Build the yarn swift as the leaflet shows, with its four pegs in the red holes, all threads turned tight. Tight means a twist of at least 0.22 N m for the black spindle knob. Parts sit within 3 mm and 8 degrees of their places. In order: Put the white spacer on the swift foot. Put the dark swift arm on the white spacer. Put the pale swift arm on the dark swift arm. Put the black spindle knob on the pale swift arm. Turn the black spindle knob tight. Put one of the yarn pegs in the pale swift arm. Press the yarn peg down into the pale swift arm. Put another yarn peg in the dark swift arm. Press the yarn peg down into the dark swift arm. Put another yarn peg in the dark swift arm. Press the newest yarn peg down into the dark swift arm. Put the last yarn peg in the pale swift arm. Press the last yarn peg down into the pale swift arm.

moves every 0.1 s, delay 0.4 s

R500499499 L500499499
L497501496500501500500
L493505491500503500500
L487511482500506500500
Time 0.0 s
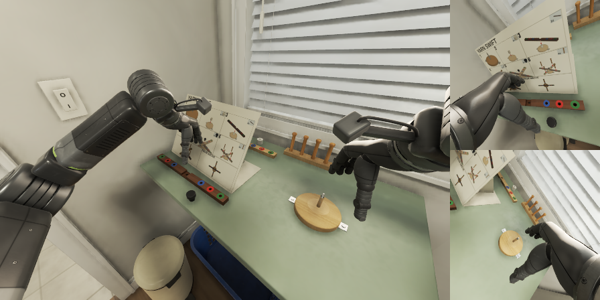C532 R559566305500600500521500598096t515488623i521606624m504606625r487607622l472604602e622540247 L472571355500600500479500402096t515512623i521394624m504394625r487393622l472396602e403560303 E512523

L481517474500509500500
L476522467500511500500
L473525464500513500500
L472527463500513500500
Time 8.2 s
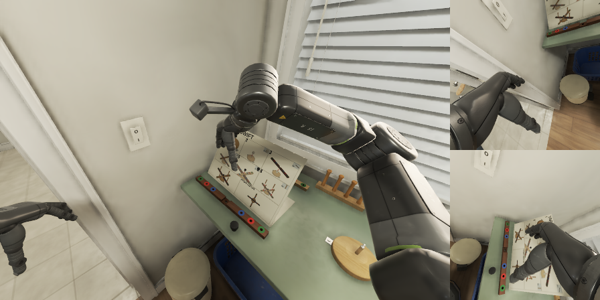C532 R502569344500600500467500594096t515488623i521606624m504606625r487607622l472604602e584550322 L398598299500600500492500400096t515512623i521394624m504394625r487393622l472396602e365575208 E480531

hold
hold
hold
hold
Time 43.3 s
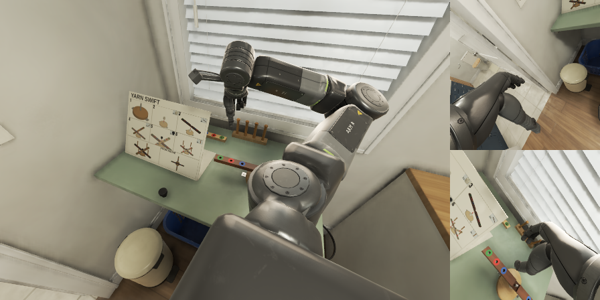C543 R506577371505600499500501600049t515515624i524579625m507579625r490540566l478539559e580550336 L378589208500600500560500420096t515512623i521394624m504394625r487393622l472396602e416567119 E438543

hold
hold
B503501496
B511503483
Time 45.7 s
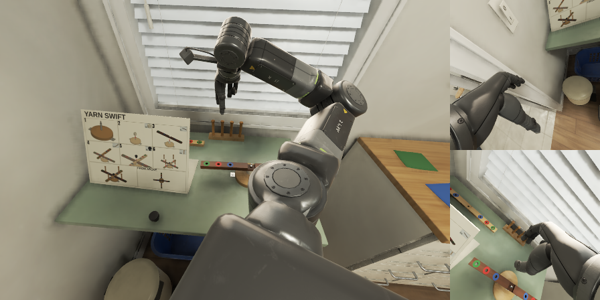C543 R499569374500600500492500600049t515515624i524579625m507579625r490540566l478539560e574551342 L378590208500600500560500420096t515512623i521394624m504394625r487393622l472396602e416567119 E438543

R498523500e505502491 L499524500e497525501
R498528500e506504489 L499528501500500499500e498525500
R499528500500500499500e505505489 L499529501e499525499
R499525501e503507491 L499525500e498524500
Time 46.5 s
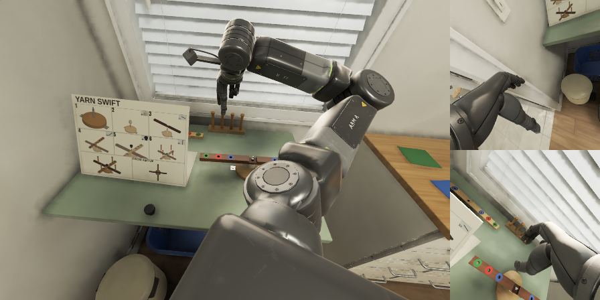C544 R503571372501600500492500600049t515515624i524579625m507579625r490540566l478539560e580541336 L381592206501600500560499420096t515512623i521394624m504394625r487393622l472396602e419567117 E438543

R499520500e500510490 L499521500e498518499
R499520500e500510489 L500520500e498518499
R500521500e500510487 L500521500e499517498
R500519500e500510486 L500519500e499516498
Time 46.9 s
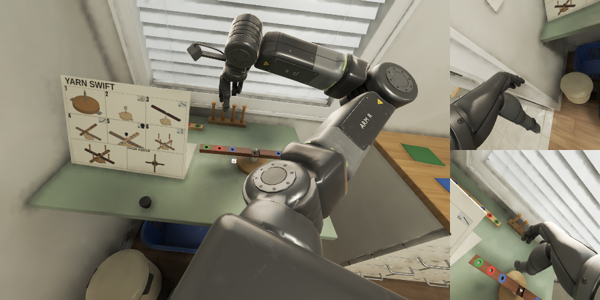C544 R506570370501600500492500600049t515515624i524579625m507579625r490540566l478539560e584536330 L385591204501600500560499420096t515512623i521394624m504394625r487393622l472396602e422567115 E438543

R500514499e499510485 L500514500e498516499
R501507499500500501500e500504487 L500506499500500501500e499510499
Re501499491
R501498500
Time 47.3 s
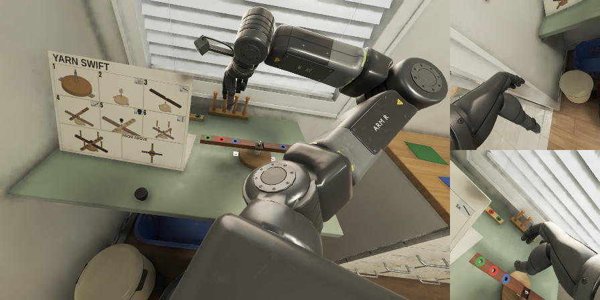C546 R513568367501600500492500600049t515515624i524579625m507579625r490540566l478539560e590528323 L391589202501600500560499420096t515512623i521394624m504394625r487393622l472396602e427563111 E438543

hold
hold
hold
R499501503498499502500t500496500i499504500m500504500
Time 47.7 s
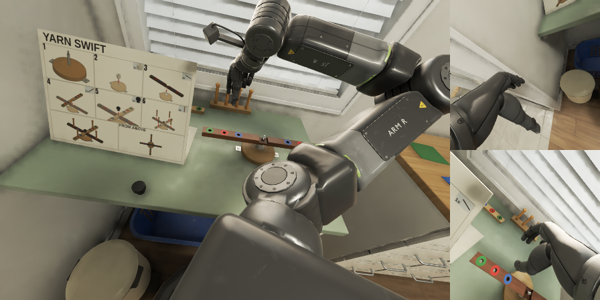C546 R517564365500600500493500600049t515515624i524579625m507579625r490540566l478539560e594524316 L394585200500600500560500420096t515512623i521394624m504394625r487393622l472396602e430561109 E438543

R500502506496498505500i499505500m500505500
R501504511494496510500
R502506514491495513500
R503507518489494515500
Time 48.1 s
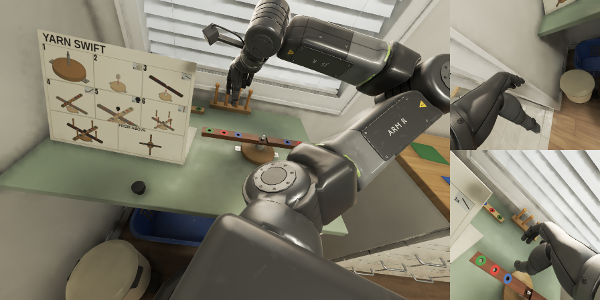C546 R517565365500600500492500600049t515515624i524579625m507579625r490540566l478539560e594524316 L394585200500600500560500420096t515512623i521394624m504394625r487393622l472396602e430561109 E438543

R502508519488494515500
R502508519487495515500
R501508519487495515500
R501509519486496514500
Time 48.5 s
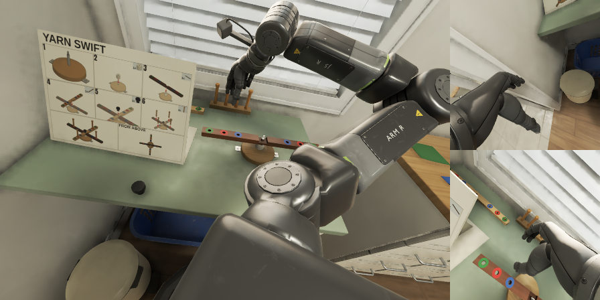C546 R517566369486599490486509599057t515511624i523583625m507583625r490540566l478539560e596529315 L394585200500600500560500420096t515512623i521394624m504394625r487393622l472396602e430561109 E438543

R498510520486497514500
R487512525489500511500
R473514530492502508500
R459515530498505502500 L499500500
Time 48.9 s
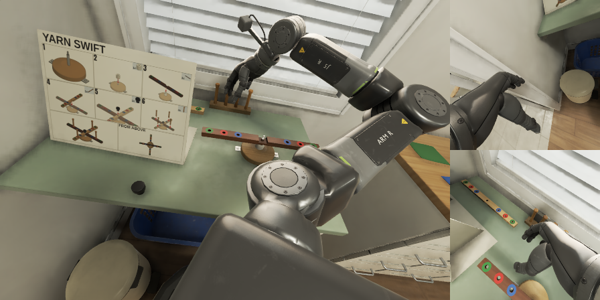C546 R517569375468590471476522595057t515511624i523583625m507583625r490540566l478539560e598537316 L394585200500600500560500420096t515512623i521394624m504394625r487393622l472396602e430561109 E438543

R450514528503507497500
R446512526507508494500e463511537
R445511525508508493500e458519538
R445511525508508492500
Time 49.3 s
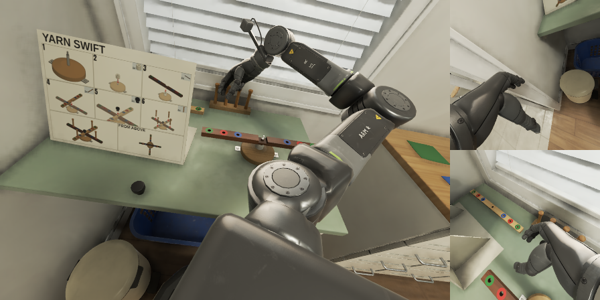C546 R510574385456580459472531591057t515511624i523583625m507583625r490540566l478539560e593542325 L394585200500600500560500420096t515512623i521394624m504394625r487393622l472396602e430561109 E438543

R445510525508509492500
R445511525507510491500
R446511525507510491500
R445511526507510491500
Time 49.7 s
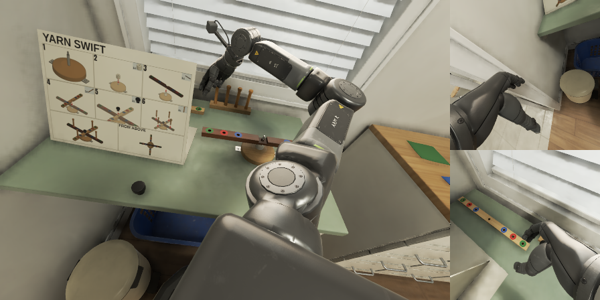C546 R490580396459586469483526595057t515511624i523583625m507583625r490540566l478539560e579547339 L394586200500600500560500420096t515512623i521394624m504394625r487393622l472396602e430561109 E438543

R447512525507509491500
R451516519506509491500
R459520511505508492500
R475520502504505496500
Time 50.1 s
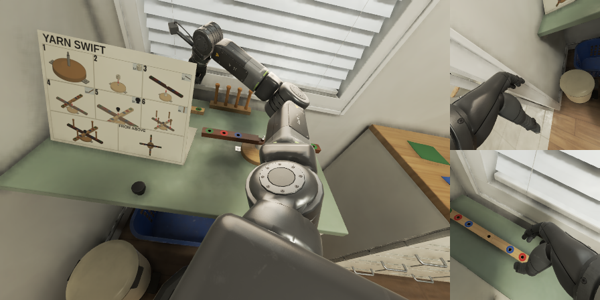C546 R469585407466592481497520598057t515511624i523583625m507583625r490540566l478539560e555559352 L394586200500600499560500420096t515512623i521394624m504394625r487393622l472396602e430561109 E438543

R489516496
R500510495
R501505497501500500500
hold
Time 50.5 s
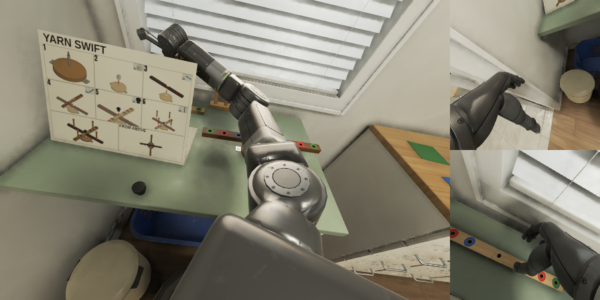C546 R452593414475596489510513599057t515511624i523583625m507583625r490540566l478539560e529565356 L394586200500600499560499420096t515512623i521394624m504394625r487393622l472396602e431561109 E438543

hold
R500498499
hold
hold
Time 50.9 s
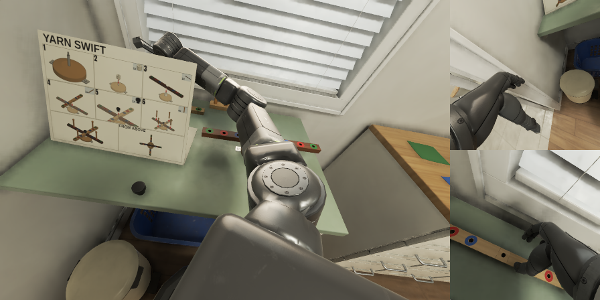C546 R450597413476597491511511599057t515511624i523583625m507583625r490540566l478539560e528567355 L394586200500600500560500420096t515512623i521394624m504394625r487393622l472396602e430561109 E438543

hold
hold
R502498499
R502498498
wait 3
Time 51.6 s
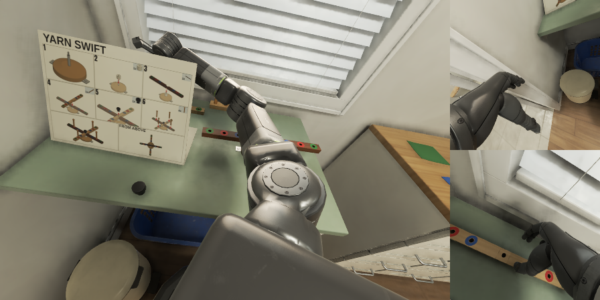C546 R450597413476597491511511599057t515511624i523583625m507583625r490540566l478539560e528567355 L394586200500600500560500420096t515512623i521394624m504394625r487393622l472396602e430561109 E438543

R499513490t500505500i500496500m500496500
R498525482t500511500i500490500m500490500
R499526483t500513500i500488500m500488500
R500515491t500511500i500488500m500488500
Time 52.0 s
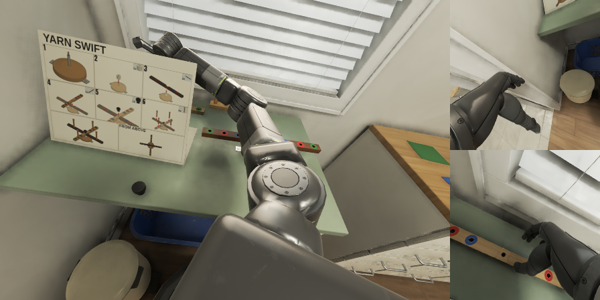C546 R451597412476597491511511599057t515511624i523583625m507583625r490540566l478539560e528567355 L394586200500600500560500420096t515512623i521394624m504394625r487393622l472396602e430561109 E438543

R500506496t500510500i500488500m500488500
Rt500502500i500498500m499499500
Rt501514496i499494498m499494498r500501498l501500498
Rt503529489i498488495m499488494r500500497
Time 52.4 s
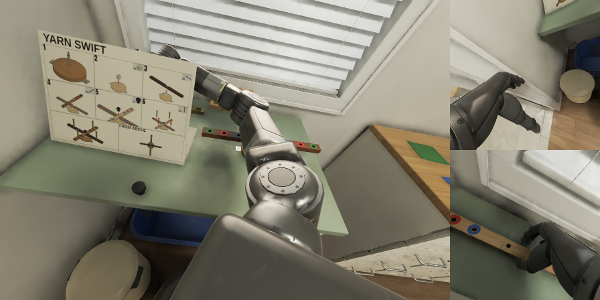C546 R450605407476597492511511599036t515522625i523573625m507573625r490540566l478539560e531570355 L394586200500600500560499420096t515512623i521394624m504394625r487393622l472396602e430561109 E438543

R501499500t504536484i498482494m499483492r500500497l501500497
Rr500500497
R501497500t504535485i498480494m499481493r500500497l500500498
R501494500m500481492r500500497l500500498
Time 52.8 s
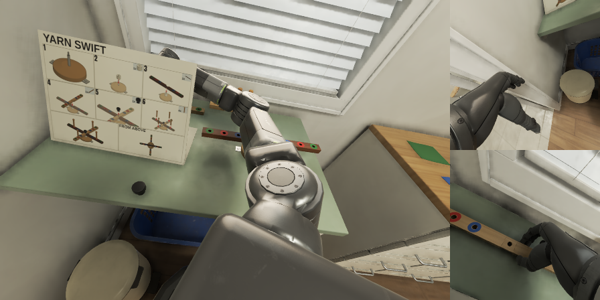C546 R450606407476597491510511599026t515527624i523567625m506568625r490540565l479539559e531570355 L394586200500600500560500420096t515512623i521394624m504394625r487393622l472396602e430561109 E438543

R501486505t503534485i498480493r500500497l500500498
R503476509499500501500
R510463511498499503500r500501497l500501498
R518453509497498507500
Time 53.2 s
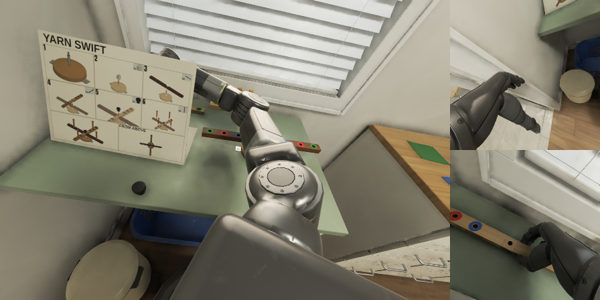C546 R450606407476597491510511599024t516529624i523567625m505568625r490540561l479539556e531570355 L394586200500600500560500420096t515512623i521394624m504394625r487393622l472396602e430561109 E438543

R529450502494497511500
R537452493492496514500r499501499l500501498
R541456487490495515500
R543456485490495515500
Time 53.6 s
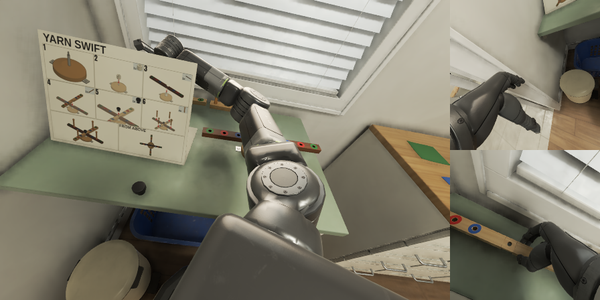C546 R452596410474596489509514599024t516528624i523567625m507567625r490541558l479540553e531567355 L394586200500600500560500420096t515512623i521394624m504394625r487393622l472396602e431561109 E438543

R542457483489495515500r500501499l500501499
R541457481490496514500
R538457477491494512500
R535457473494493510500
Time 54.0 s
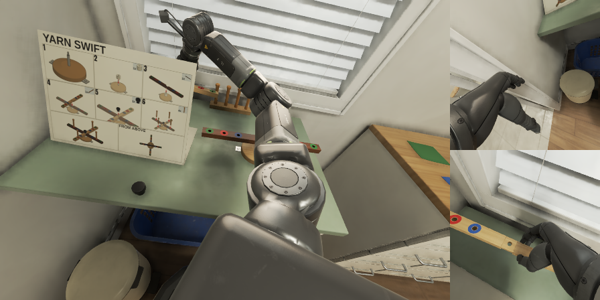C546 R465578407458588477501525597024t516528624i523567625m507567625r490542557l478541551e544561355 L394586200500600500560500420096t515512623i521394624m504394625r487393622l472396602e430561109 E438543

R529459467498490507500
R526460462501488506500
R522461459503487505500e524493486
R521463458504486504500
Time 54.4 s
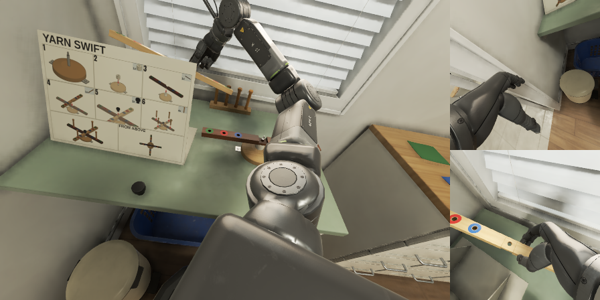C546 R480561399445576464489536593024t515528624i523567625m507567625r490542556l478542551e561555350 L394586200500600500560500420096t515512623i521394624m504394625r487393622l472396602e430561109 E438543

R521470456505485502500
R522480456507483500500
R521498460508483497500
R519516466509483494500
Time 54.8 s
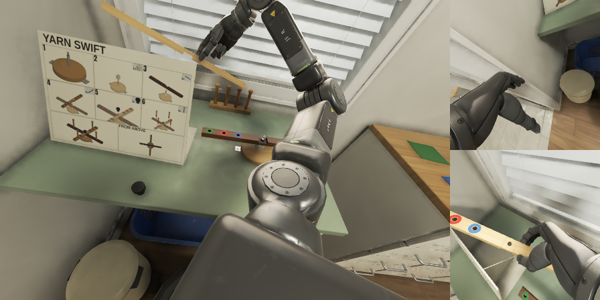C546 R489548387445572458474533591024t515528624i523567625m507567625r490542556l478542551e573549344 L394586200500600500560500420096t515512623i521394624m504394625r487393622l472396602e430561109 E438543

R516531473511484492500
R514539477512485491500
R514543478512486491500
R514544478512487491500e521504475
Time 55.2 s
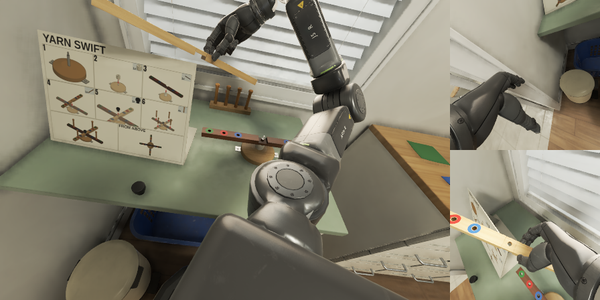C546 R499541368457577454453524585024t515528624i523567625m507567625r490542556l478542551e582548338 L394586200500600500560500420096t515512623i521394624m504394625r487393622l472396602e430561109 E438543

R514543478513488491500e521507474
R513541479513488492500
R511534482511490493500
R508525486508492495500
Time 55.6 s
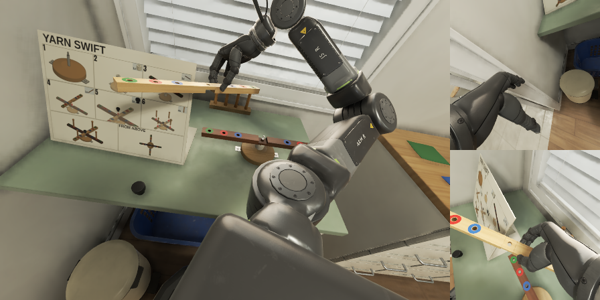C546 R506557359475588460439518577024t515528624i523567625m507567625r490542556l478542551e592547327 L394586200500600500560500420096t515512623i521394624m504394625r487393622l472396602e430561109 E438543

R504513492
R501505497502499499500
hold
R499499501500500500500
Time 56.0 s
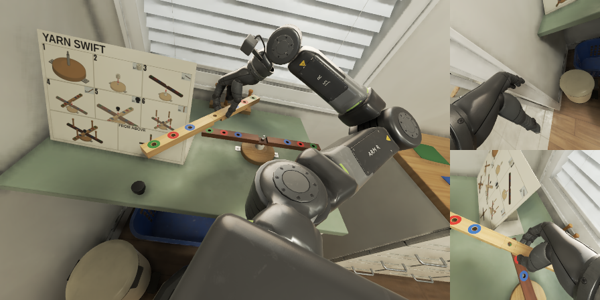C546 R511573352490596473430513570024t515528624i523567625m507567625r490542556l478542551e600549317 L394585200500600500560500420096t515512623i521394624m504394625r487393622l472396602e430561109 E438543

hold
hold
R500496500e501496499 L500497500
R500491500e503484497 L500491500e501495500
